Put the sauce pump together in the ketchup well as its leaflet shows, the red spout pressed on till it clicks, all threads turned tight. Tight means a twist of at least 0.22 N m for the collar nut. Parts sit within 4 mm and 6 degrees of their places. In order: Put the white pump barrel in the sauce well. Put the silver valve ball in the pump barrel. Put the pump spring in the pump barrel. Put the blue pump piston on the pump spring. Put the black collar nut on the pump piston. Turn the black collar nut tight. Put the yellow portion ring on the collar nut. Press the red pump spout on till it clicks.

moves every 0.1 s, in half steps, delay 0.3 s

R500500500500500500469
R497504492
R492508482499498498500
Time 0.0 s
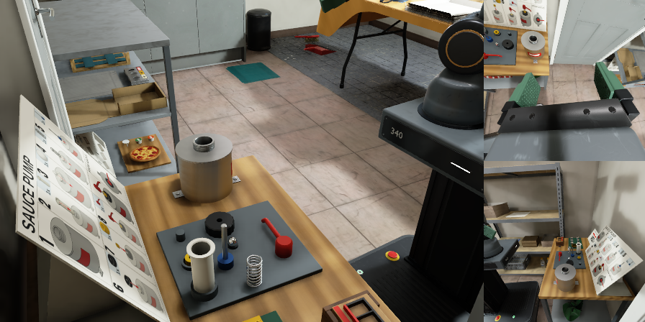C533 R532547497414549483462461584094e636495453

R483516464497496497500
R475524445495492498500
R467530429495490498500
R463534418494490496500
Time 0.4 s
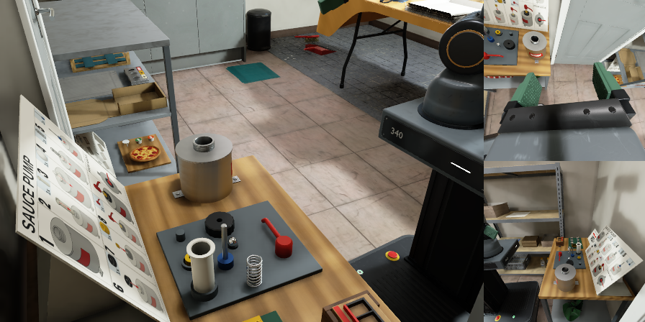C533 R531548494415549483461462584084e637495454

R461538412494490494500
R461540412494490496500
R460538410494488496500
R460538410494488494500
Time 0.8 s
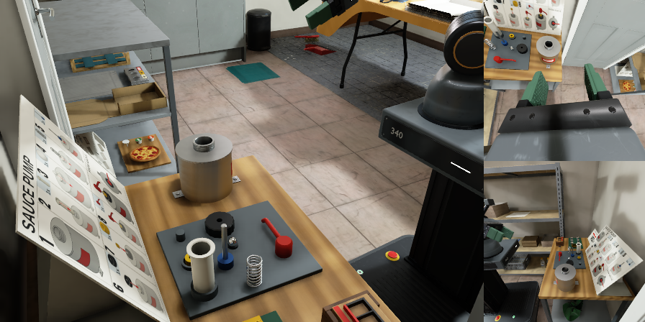C533 R523555478418551474454467582063e636494462

R461538412494488496500
R461538412492488496500
R458538411492490496500
R458538411494490496500
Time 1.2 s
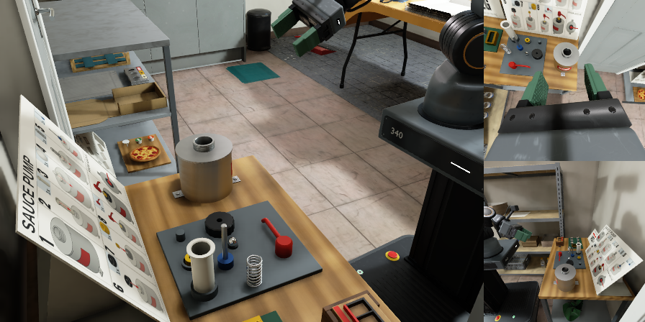C533 R514564458422553466446472580063e625491469

R461536412494488496500
R460536410492488494500
R458538411492488494500
R458538411492488496500
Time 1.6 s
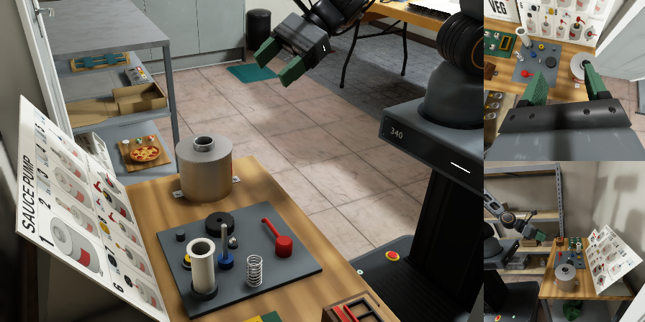C533 R505572438427554457439478576063e608491469

R459536413492490496500
R459536413492490496500
R457536411494488496500
R457536411494488496500
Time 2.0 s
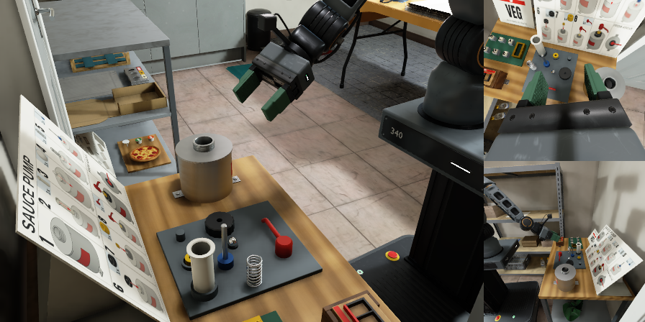C533 R496581418434554448432485572063e591495463

R459536413492490496500
R459536413492490496500
R457538411492488496500
R457538413492488494500
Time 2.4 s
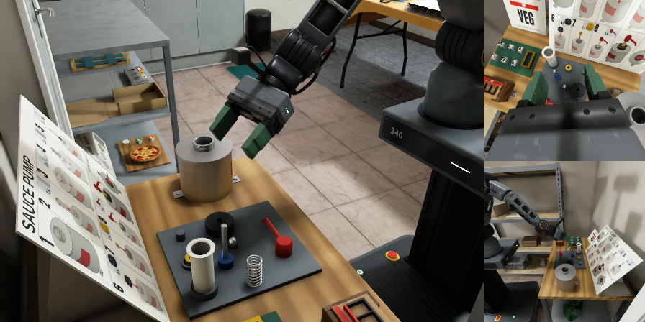C533 R487589399440554441426491566063e576503454

R461538418492488494500
R464538428493490498500
R473534448496494499500
R486528473497498499500
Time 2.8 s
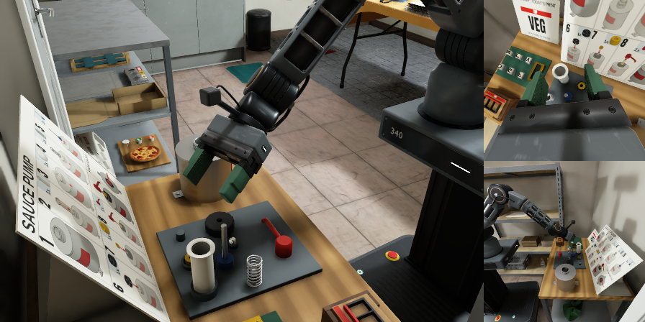C533 R478598379448553433420497560063e564516444

R495516491
hold
hold
hold
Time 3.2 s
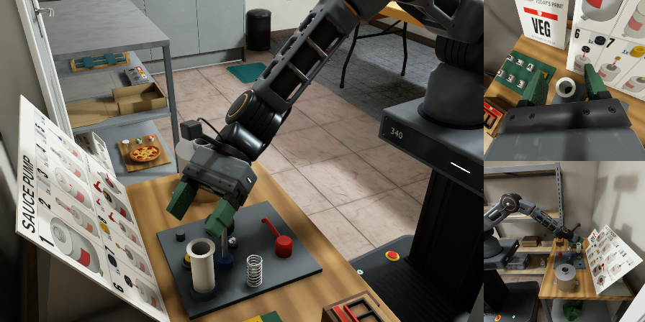C533 R474605370452552429417500556063e558528438

hold
R501510497
R504520492498500501500
R505532490
R504542494498500501476
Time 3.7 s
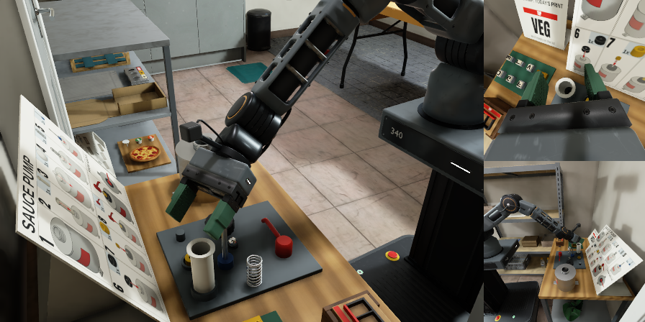C533 R474605370452552429418500557063e557528438

R501536497
R500524500
R500510500
hold
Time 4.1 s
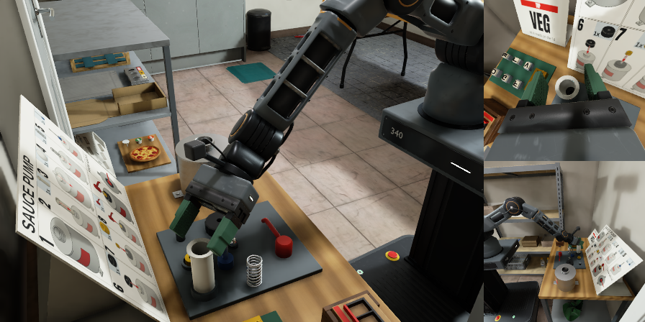C533 R475613368451551429417500557063e556532436

hold
R500500500500500500490
hold
hold
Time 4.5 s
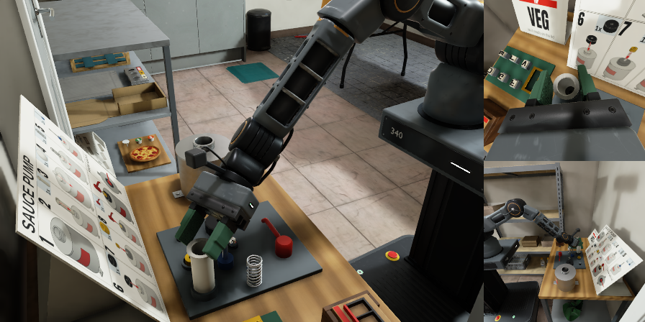C533 R475615368451550429417500556044e555535435

hold
R500488500
R499472503
R498446507500504500500
R498426518500510500500
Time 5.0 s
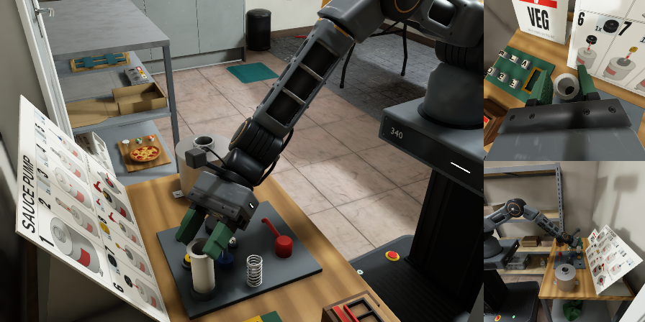C533 R475615368451550429417500556044e555535435

R497422541502516499500
R494428568502520499500
R492444587500520500500
R491462596500520500500
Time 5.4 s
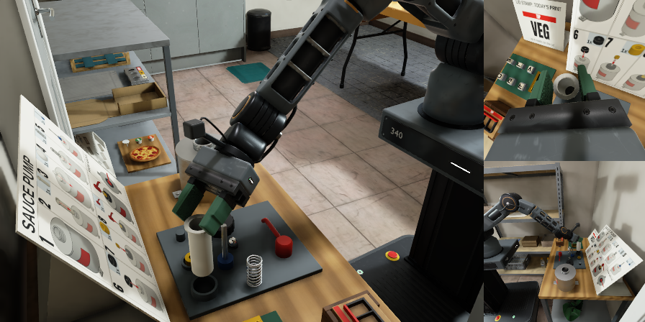C533 R474602371448550431421500561044e558527438

R491472603500520500500
R492478604500518500500
R492482604500518500500
R492482604500518500500
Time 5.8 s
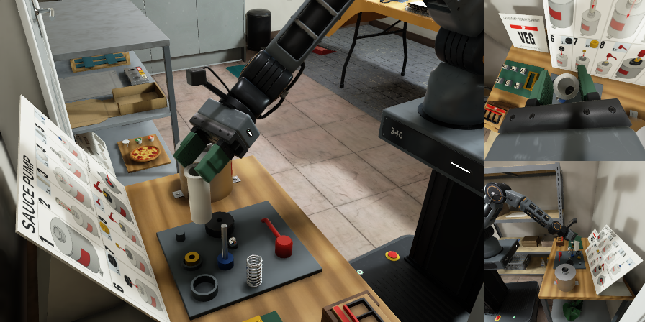C533 R473591390438551440431500572044e565515446

R492482606500518500500
R492482606500518500500
R492482606502520499500
R491484603502520499500
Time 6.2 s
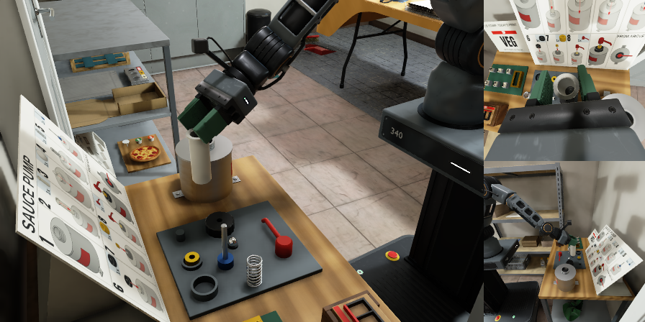C533 R471586414430550449441500581044e569508456

R491488596500518500500
R493496585500516500500
R496506556500510500500
R498514526500504500500
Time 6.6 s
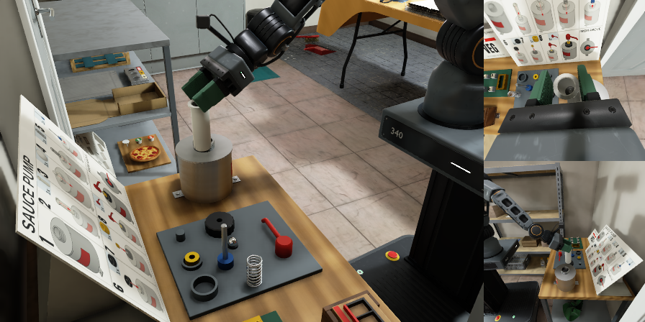C533 R469583437424551460454500589044e572504464

R498512507500502500500
hold
hold
hold
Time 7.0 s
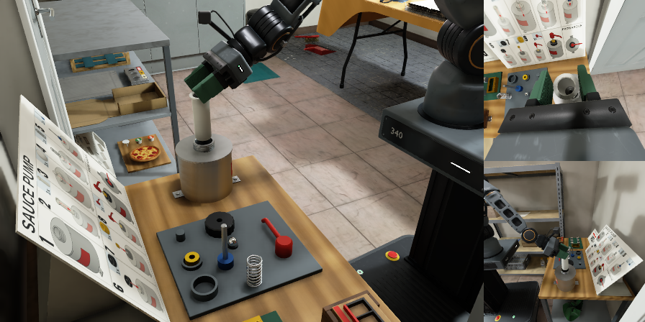C533 R468584448421551465459500591044e572504468

hold
R500508500
R501516497
R501522497
R500526500
R500530500
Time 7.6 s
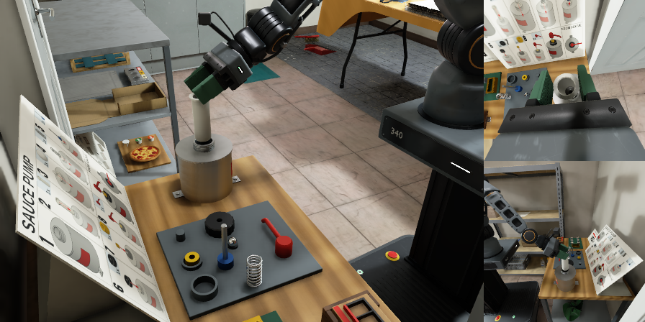C533 R468585448421550465460500592044e572504468

R502536499
R501562497
R502584495
R502592495
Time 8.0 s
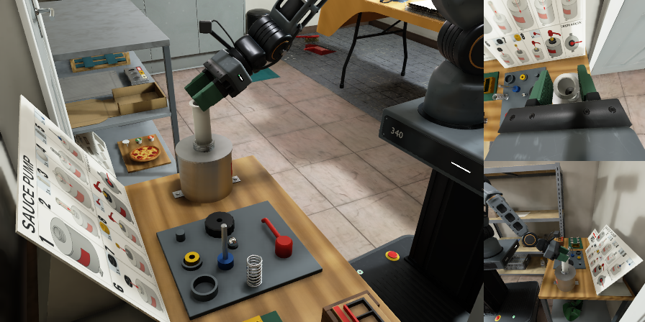C533 R468588448420549465460500591044e569506468

R502586495
R501546496
R501538496499500496511
R498518494
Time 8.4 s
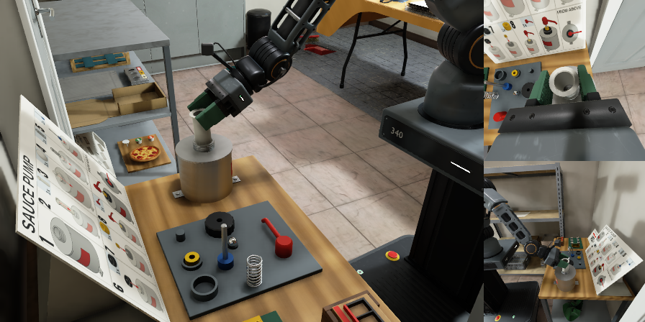C533 R468602448421551466460499592044e562512468

hold
hold
hold
hold
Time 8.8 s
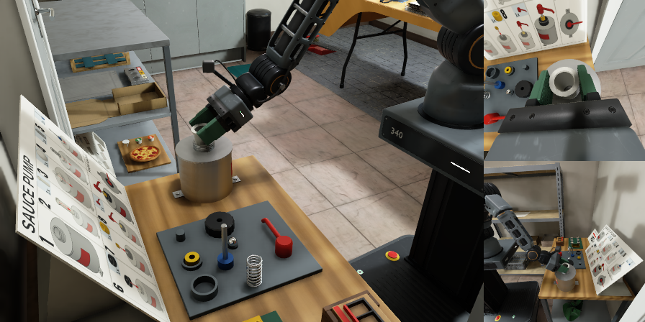C533 R469609448421550466460500592044e559515468

hold
hold
hold
R500486500500498500479
R502476495500496500500
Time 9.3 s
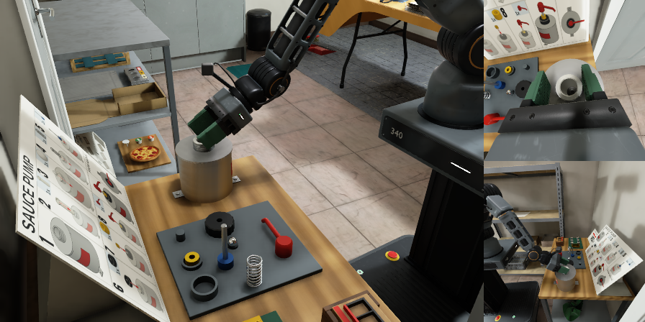C533 R468610447421551465460501592055e558516467

R509478476504488499500
R513486453506476498500
R516496448507468495500
R515506452507466495500
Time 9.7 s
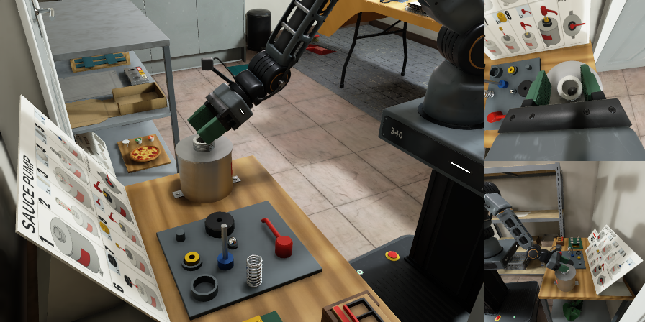C533 R469606446422551463457500590048e560514467

R516512454507464495500
R518516447509462495500
R518516443509464495500
R520518440507464495500
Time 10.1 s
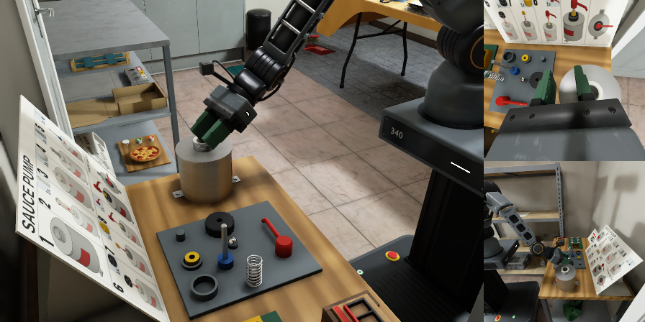C533 R472606435434556449437497578034e561514466

R521522438507464495500
R523522437507464495500
R523524437507462495500
R521522440509462495500
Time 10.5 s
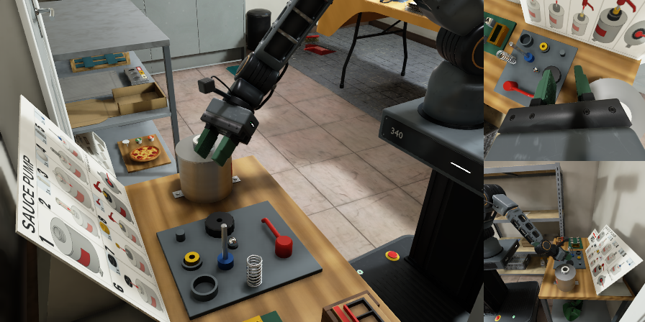C533 R477610422453562437418495557034e558517463

R521522444509464495500
R519522451507464495500
R517522456507464495500
R515524459507464495500
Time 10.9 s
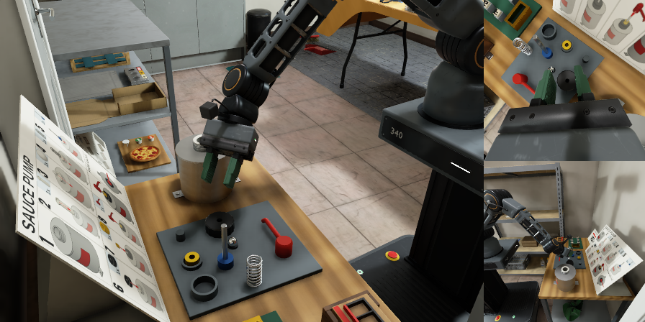C533 R482615408474568431405496531034e555522457

R518534454507466495500
R518544454507472495500
R511538471503482497500
R505526490502492499500
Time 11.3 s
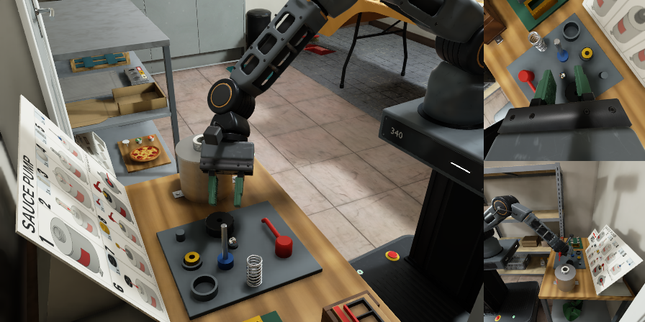C533 R486621399496572431400498504034e551529452

R502514499500496500500
hold
hold
hold
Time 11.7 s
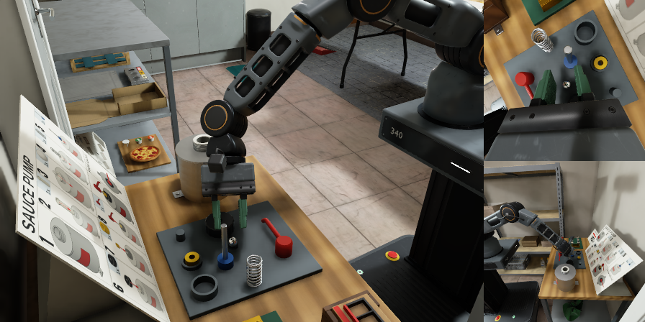C533 R488628393506574433400500491034e548538448

hold
R501510502
R502520506
R502532506
R502540506500500500481
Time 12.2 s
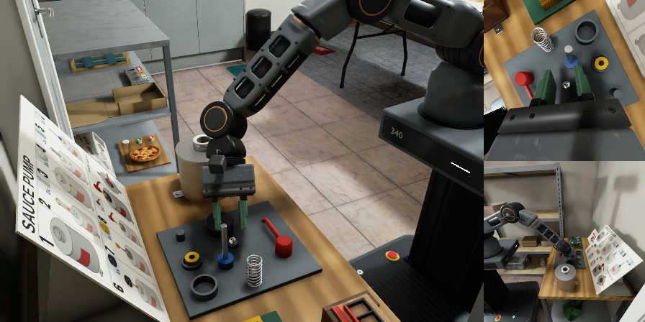C533 R488629393506574433400500491034e547538448

R501536504
R500524500
R502512499
hold
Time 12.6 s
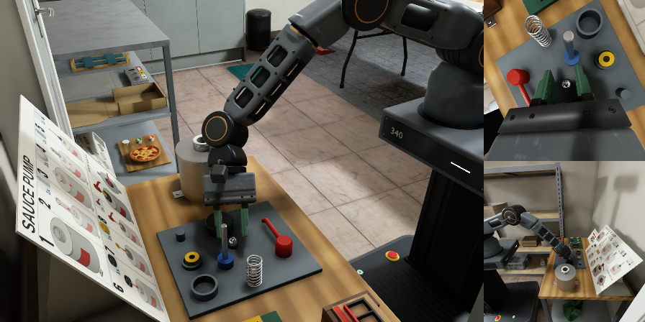C533 R488635394506574433400500491034e546542448

R500500500500500500492
hold
hold
hold
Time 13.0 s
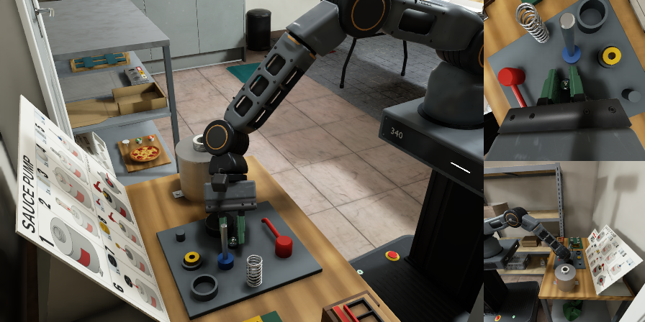C533 R489639394506574433400500491019e545544447

R500488500
R498474501500502500500
R496456506496514501500
R494444513495524504500
R490438525495530504493
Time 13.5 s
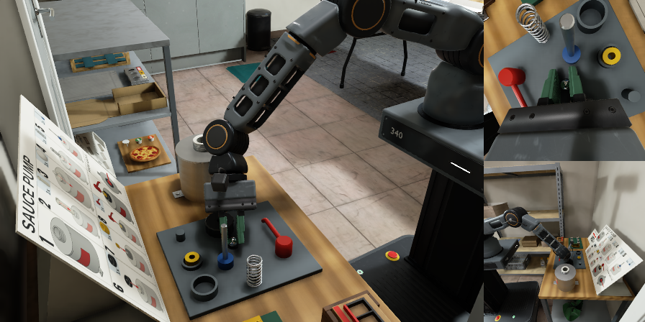C533 R489638394506574433400500491017e545544447

R484440539492534503504
R482450546492534503500
R482462546493534505500
R479468550493534505500
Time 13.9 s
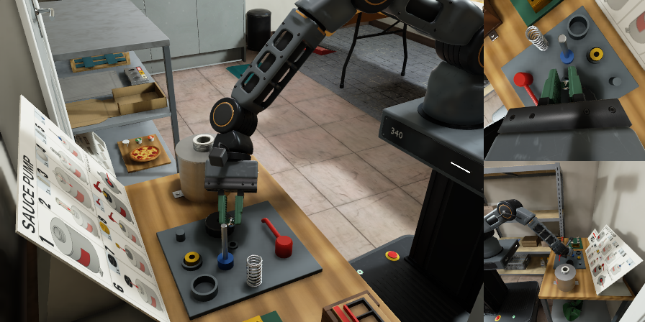C533 R487626397494572431400498507017e549533450

R479470556493534505500
R478474565493534505500
R476476570492534503500
R474476572492536503500
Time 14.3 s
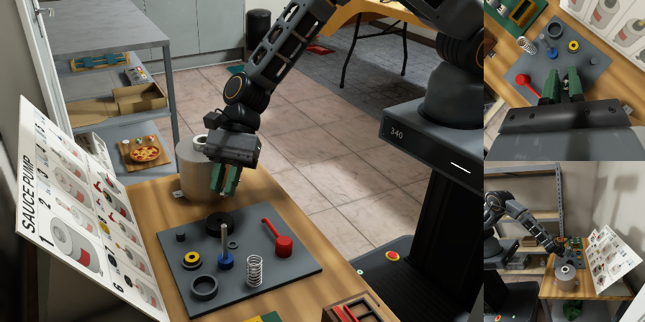C533 R483617408473567431406497533016e554523456

R476476572493536505500
R477478567493534505500
R479482560493534505500
R481486555493534505500
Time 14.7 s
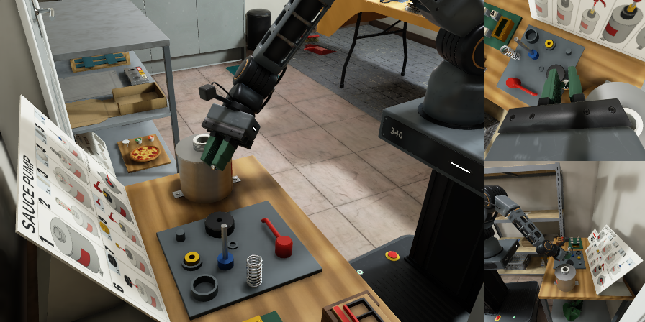C533 R477611423453562437418497557017e557517462

R482488551493534505500
R482492553494526502500
R484498552496518501500
R488508534
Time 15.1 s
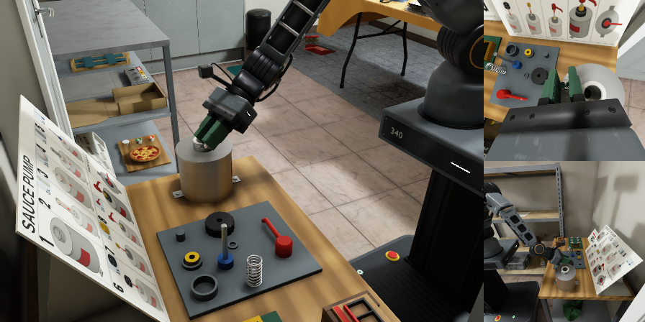C533 R472607437436556448436498577017e560514467

R497518510
R500514500
hold
R500500500
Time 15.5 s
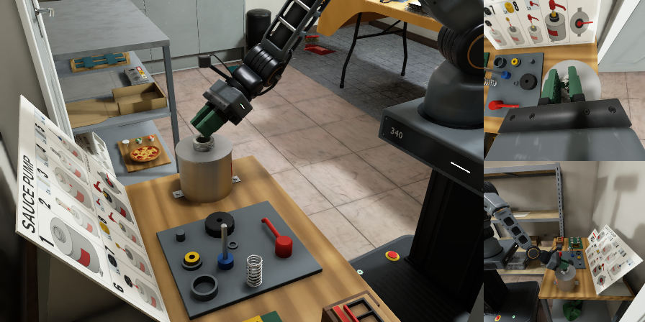C533 R469606447428554456448501585017e560514470

hold
hold
R500500500500502500500
hold
hold
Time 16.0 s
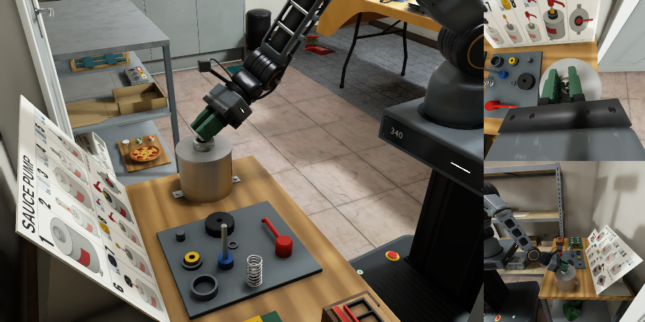C533 R469608447428554456448500585017e559515470

R500500500500500500512
hold
hold
hold
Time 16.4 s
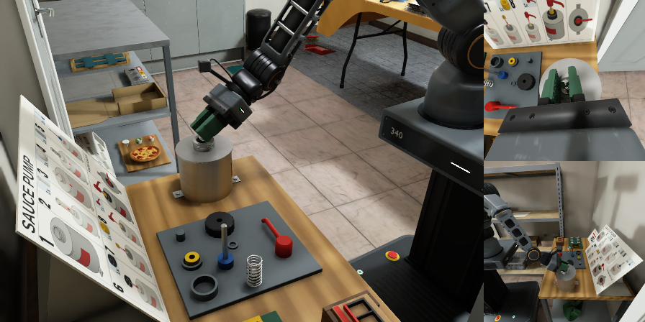C533 R469608447428554457449500586017e559515470

hold
hold
hold
hold
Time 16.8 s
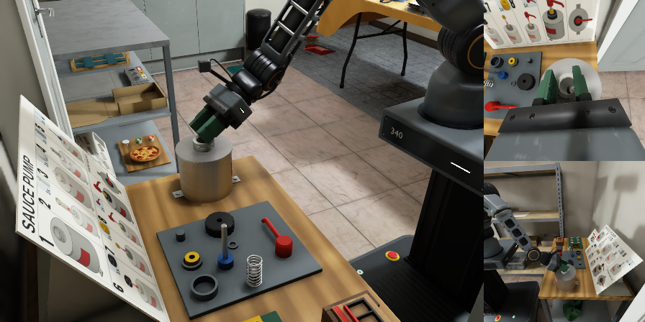C533 R469608447428554457449500586029e559515470

hold
hold
R500488500
R501476496500498500514
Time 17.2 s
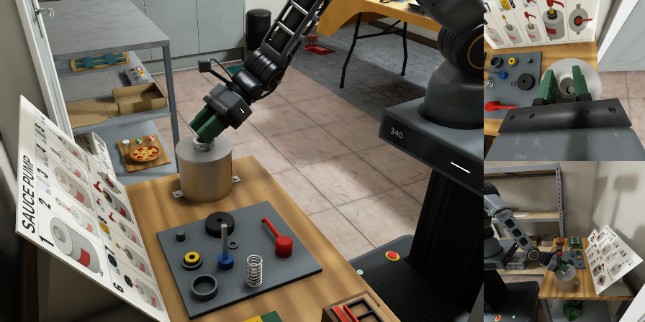C533 R469608447428554457449500586029e559515470

R510472473500496500500
R520472447500494500500
R526482423500488500500
R532496409500484500500
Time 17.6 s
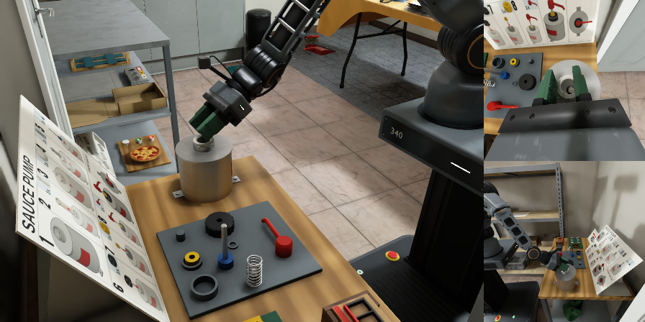C533 R469606447428554456448500586029e560514470

R532504404500484500500
R534506403500486500500
R532508404500488500500
R533510406500488500500
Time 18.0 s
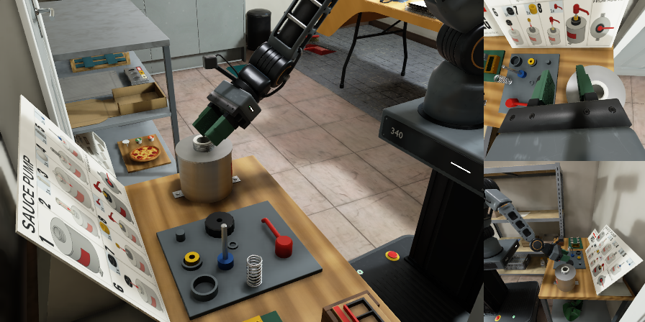C533 R474602431432554451442500581043e564511463

R533508406498486501500
R532508404498486501500
R533512406500488500500
R533514406500488500500
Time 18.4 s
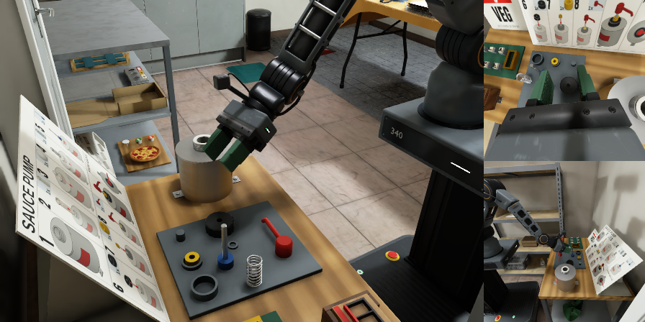C533 R482604410437554445434500575043e565511454

R532520409500486500500
R531532413500484500500
R525546432500486500500
R518554454500488500500
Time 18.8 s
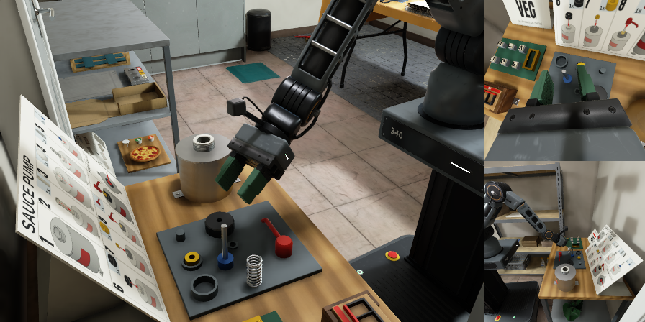C533 R489606389442554438427500568043e566514444

R509546476
R504532492498496501500
R502514499
R499504503500500500500
